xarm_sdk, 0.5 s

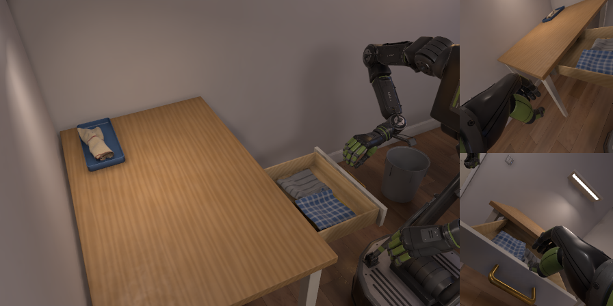R 262 -247 797, 62 6 -78, 77 9 63, 27, tips 15 26 124, 21 68 125, 4 68 125, -13 68 121, -27 70 109. L 444 150 856, 0 -25 -97, -84 52 -14, 24, tips 15 -27 124, 21 -66 125, 4 -67 126, -12 -67 121, -28 -69 109. Base. Camera 1091 545 1672, -32 -73 -60, -91 42 -4
right.set_servo_cartesian([261.7, -247.1, 796.9, 141.1, 0.4, 96.1])
right.set_gripper_position(237)
right.move_thumb(15.2, 25.9, 124.1)
right.move_index(21.2, 67.8, 125.4)
right.move_middle(4.1, 67.7, 125.3)
right.move_ring(-12.8, 68.4, 121.4)
right.move_little(-27.0, 69.9, 109.1)
left.set_servo_cartesian([444.5, 150.0, 856.3, -172.0, -11.9, -123.3])
left.set_gripper_position(214)
left.move_thumb(15.1, -27.2, 124.1)
left.move_index(21.2, -66.0, 125.0)
left.move_middle(3.9, -66.7, 125.7)
left.move_ring(-12.3, -66.9, 121.2)
left.move_little(-27.8, -69.1, 109.2)
base.move(0.0, 0.0, 0.0)

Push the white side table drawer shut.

right.set_servo_cartesian([215.1, -251.7, 766.1, 140.3, 0.5, 96.2])
right.set_gripper_position(235)
right.move_thumb(15.1, 25.8, 123.9)
right.move_index(21.4, 66.9, 125.8)
right.move_middle(4.1, 67.3, 125.0)
right.move_ring(-12.7, 68.6, 121.4)
right.move_little(-27.2, 69.2, 109.1)
left.set_servo_cartesian([444.3, 149.9, 856.4, -172.0, -12.0, -123.3])
left.set_gripper_position(218)
left.move_thumb(15.0, -27.7, 124.1)
left.move_middle(3.9, -66.8, 125.7)
left.move_ring(-12.3, -66.9, 121.1)
left.move_little(-27.2, -69.0, 108.7)
base.move(0.0, 0.2, 0.0)
